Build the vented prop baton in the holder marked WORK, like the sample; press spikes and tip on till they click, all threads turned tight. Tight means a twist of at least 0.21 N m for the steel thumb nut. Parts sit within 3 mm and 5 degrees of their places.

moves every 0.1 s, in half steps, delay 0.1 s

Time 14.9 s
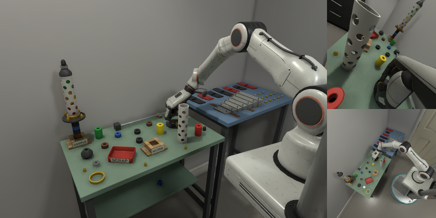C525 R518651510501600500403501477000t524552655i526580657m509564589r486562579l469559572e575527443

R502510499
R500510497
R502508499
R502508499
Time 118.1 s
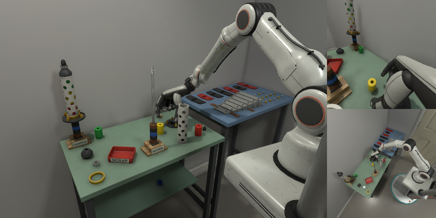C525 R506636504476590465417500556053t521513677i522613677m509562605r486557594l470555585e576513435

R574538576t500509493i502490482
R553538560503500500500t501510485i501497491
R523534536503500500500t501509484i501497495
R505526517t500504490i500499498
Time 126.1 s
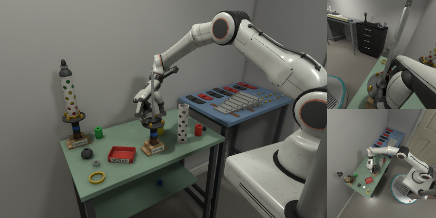C525 R488620457522592467419499442023t524536655i525596656m509564589r486560580l469560573e554518427

Rt499499500i499502500m500498506r500499505l501497503
R503496500m500497510l500498504
R503480500m500497511r500496506l501497508
R498462504m500500509r500499508l500499505
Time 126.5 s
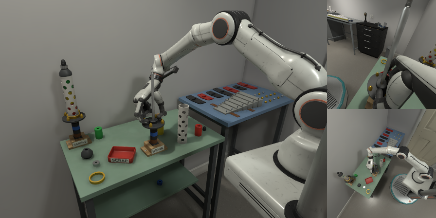C525 R488620457522592467419499442026t524533655i524599656m509562594r486559584l469557575e554518427

R484456524m500501506
R467462542t500498500i499502500m500501504r500501505l501500502
R453466531t497496505i498506506r500500503l501500502
R442466500t497496505l501500502
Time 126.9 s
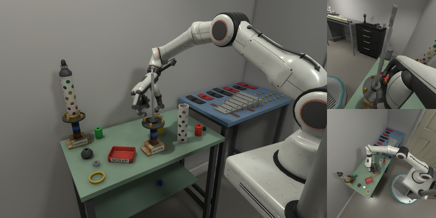C525 R485612462522592467419499441026t523533655i524599656m509562604r486557591l469556580e553522429

R426456461m500500501l500500503
R414450432t500499502r500500501
R412456412502502499500t500499501
R417472402t501499501
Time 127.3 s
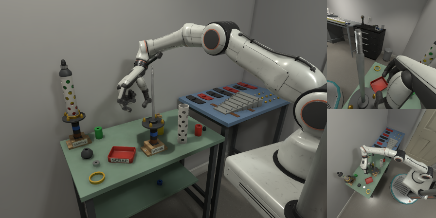C525 R469603456523591467419499441033t521529660i522605662m509562605r486557593l469556584e546526425

R426492392
R437512388
R445536389500502500500
R449556393
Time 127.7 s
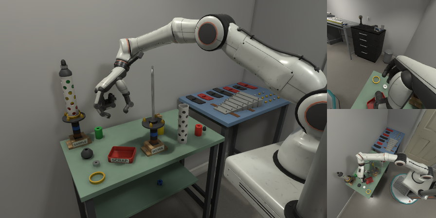C525 R452601433524591467419501442034t522528661i522605662m509562605r486557594l469556584e539520414

R459584414501504502500
R467606438
R477622467501504502500
R481626487500504500500
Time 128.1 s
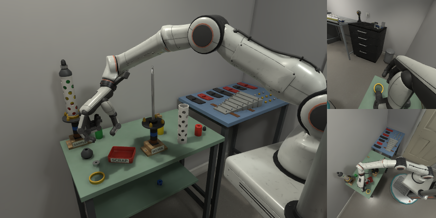C525 R442618415525591467418502443034t522528661i522605662m509562605r486557594l469556584e533523407

R485610492501504502500
R489592491
R491562489501504504500
R495540491
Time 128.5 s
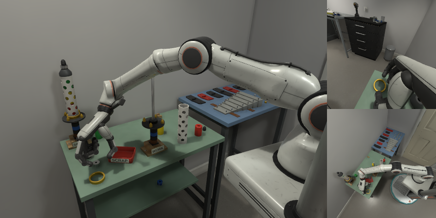C525 R438641412526591467417503444034t522528661i522605662m509562605r486557594l469556584e527538408

R498518494
hold
hold
hold
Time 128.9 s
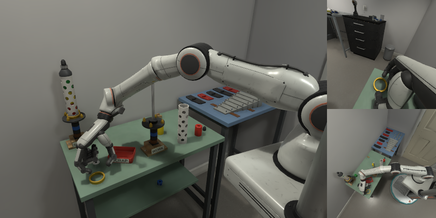C525 R437647411524591467416502445034t522528661i522605662m509562605r486557594l469556584e526541408

hold
hold
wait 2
R494512490
R486526481502500499500
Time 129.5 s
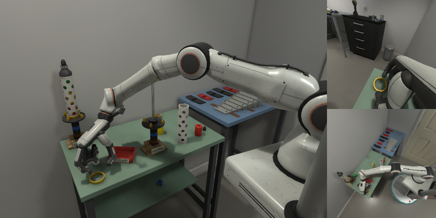C525 R437647411524591467416502446034t522528661i522605662m509562605r486557594l469556584e526540408

R487534482
R493528492t501502495i501497495
R500518497t502505493i502495494
R502508496i501495495
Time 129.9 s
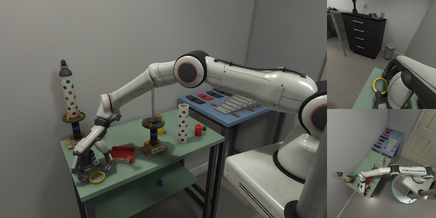C525 R434653408525591467416503445033t522529660i522604661m509562605r486557594l469556584e524547407

R502500499t500502500i500499500
Rt498502503i500495500m500500499r500500499l501500499
R503500500t499506502i501492499m500499495r500500496l501500496
Rt500510500i502489497
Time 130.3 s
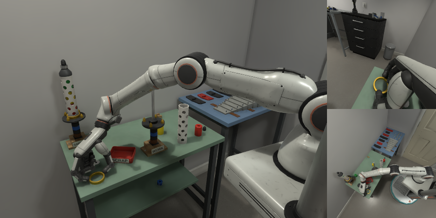C525 R434655407524591467416503446031t523530657i523603658m509562605r486557594l470556584e524548407

Rt501510498m500500495r500500496l501501496
Rt501511496i502490496m500500495r500500496l501501496
R503496497t500511496i501490496r500500496
R503480497m500500496r500501496l500501497
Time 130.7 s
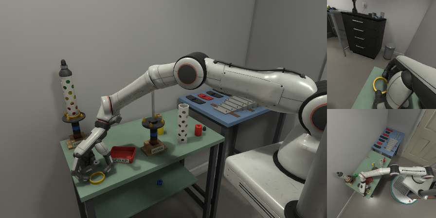C525 R434655408524591468416503446030t523530659i523602658m509562599r486557589l470557579e524548407

R503456497m500500496r500501496l500501497
R505432503
R512416505m500500496r499501496l500501497
R527400513
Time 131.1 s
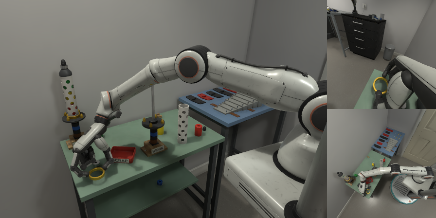C525 R435647408524591468416503446030t523530659i523602658m509561594r486558584l470558575e525541406

R543384521m500501497r499501497l500501498
R551378527
R552380529499498498500m500502498r500502499
R556380531
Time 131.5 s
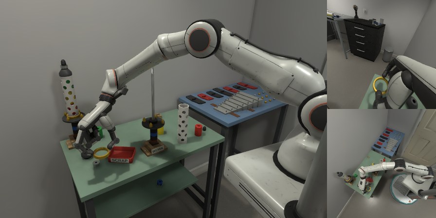C525 R442624412523592468416502446031t523530659i523602658m509562590r486558581l469559573e533521406

R557382532
R560384535r499502499
R564384540
R565390544
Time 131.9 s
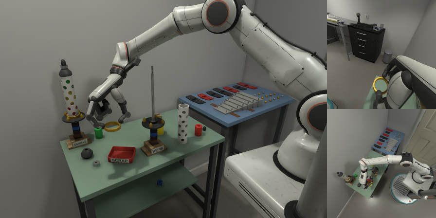C525 R454599419523592468416502446032t523530659i523602658m509564589r486560580l469559573e544506405

R568392547499498496500
R569396549
R572396552
R570400556
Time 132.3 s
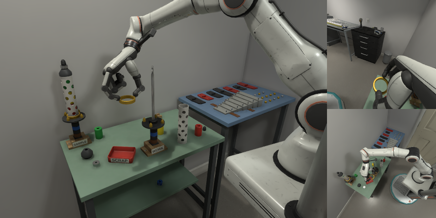C525 R468577429523592468416502445032t523530659i523602658m509564589r485561580l469559573e554496405

R568400560
R564404567
R556414573
R544436581
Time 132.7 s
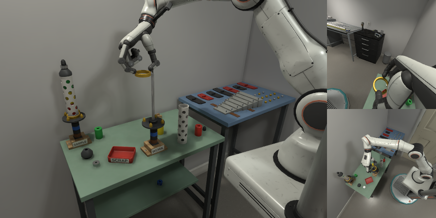C525 R482556442523592468416502445032t523530659i523602658m509564589r485561580l469559573e561493408

R532470576
R518536548i501491497
R509594516
R504626499
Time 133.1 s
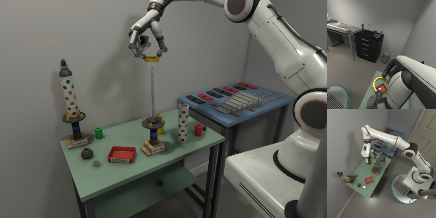C525 R488550457523592468417502445032t523530659i523602658m509564589r485561580l469559573e561501418

R504628499
R503630500
R503628500
R503624500
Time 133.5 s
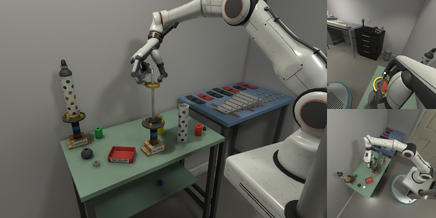C525 R489578457525591467417503445032t523530659i523602658m509564589r485561580l469559573e559504419

R503616500
R503598500
R503578500
R503552500
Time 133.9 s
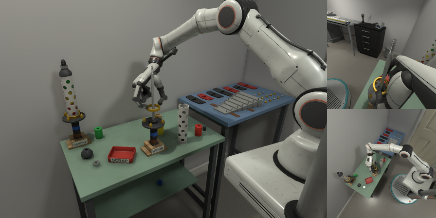C525 R489603457526591467417503445032t523530659i523602658m509564589r485561580l469559573e556511423

R502534499
R502514499
hold
R503498500t500512496i501491498
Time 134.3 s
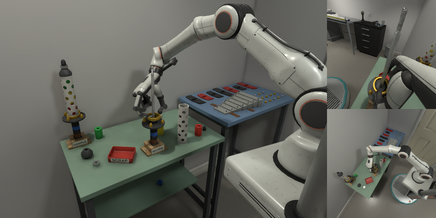C525 R489612457525591467417503445032t523530659i523602658m509564589r485561580l469559573e555514425

hold
hold
hold
hold
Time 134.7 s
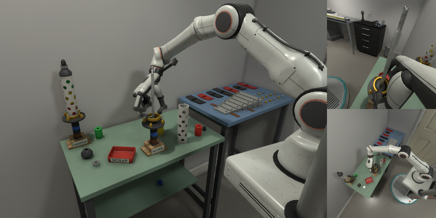C525 R489612457525591468417503445031t522531658i523603659m509564589r485561580l469559573e555514425

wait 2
R502506499498498501500
R502518499496498501500
R502522499496500501500
R503518500t501508497i501492497
